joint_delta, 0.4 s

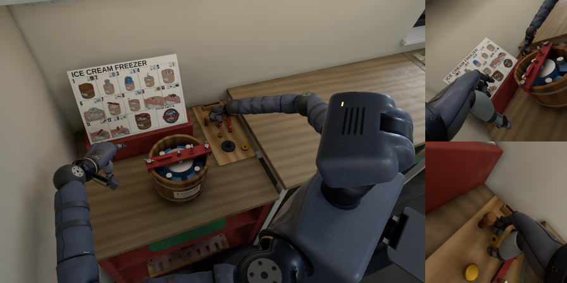R joints 59 45 -85 65 41 -41 64, 651 -383 26, 0 0 -100, 94 -33 0, 33, tips 15 23 125, 24 71 125, 6 71 125, -10 40 67, -22 39 60. L joints 78 50 -79 80 123 -48 -51, 634 178 296, 15 -30 -94, -41 85 -34, 68, tips 15 10 123, 15 -103 124, 6 -43 75, -10 -41 66, -22 -40 59. Torso joints 724. Base. Camera 101 396 1063, 36 -51 -78, -76 -64 6

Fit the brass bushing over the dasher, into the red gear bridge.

R500501499500500500500476t500514500i500487500m500488500r500500500l500500500 L500500500500500500500499t500499500m500501501r500500500l500500499
